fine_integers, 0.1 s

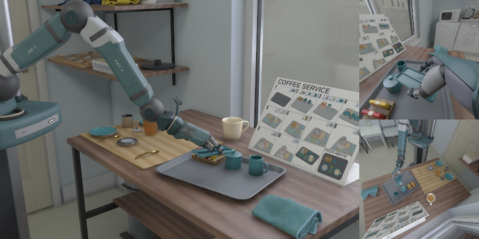R 697 216 100, 31 61 -73, 89 -45 0, 38, tips 16 11 124, 15 83 125, 6 45 63. Base. Camera 1081 -980 586, -37 88 -29, 93 38 -2
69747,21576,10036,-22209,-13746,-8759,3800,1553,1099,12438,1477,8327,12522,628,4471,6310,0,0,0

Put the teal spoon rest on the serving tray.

69742,21471,9244,-22225,-13740,-8766,2269,1719,2300,12337,1648,7114,12441,630,4478,6309,29,0,0
